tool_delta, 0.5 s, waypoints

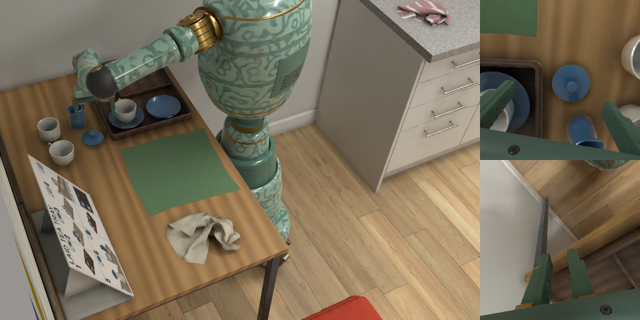R -75 1412 1915, -26 96 -1, 4 0 -100, 20. L -411 1419 1511, 5 99 -10, -96 2 -28, 108. Base. Camera 2301, 5 73 68, 100 -6 0

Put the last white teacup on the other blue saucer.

R500500500 L574605513509513433500 B500500500
